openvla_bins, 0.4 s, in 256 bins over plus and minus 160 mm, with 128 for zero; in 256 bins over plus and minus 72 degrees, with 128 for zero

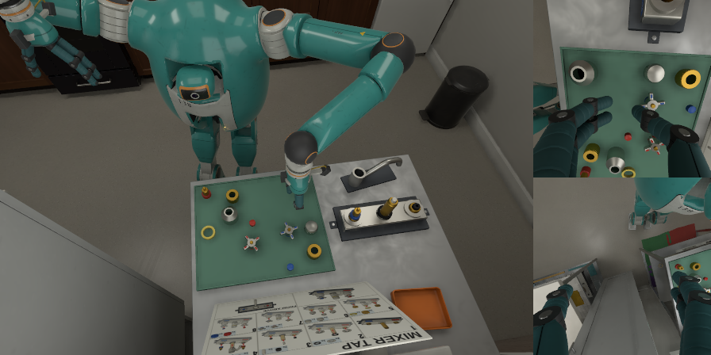R -479 -245 715, 1 50 86, 99 10 -8, 126, tips 0 -75 146, 12 74 147, -12 74 147. L 80 52 850, 3 49 87, 14 86 -49, 25, tips 0 21 145, 12 -20 147, -12 -21 147. Base. Camera 877, -1 -50 -86

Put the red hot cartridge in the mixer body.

128 128 128 128 128 128 255 128 128 128 128 128 128 128 128 128 52 117 142 128 128 128 51 128 128 128 128 128 128 128 128 128 128 128 128
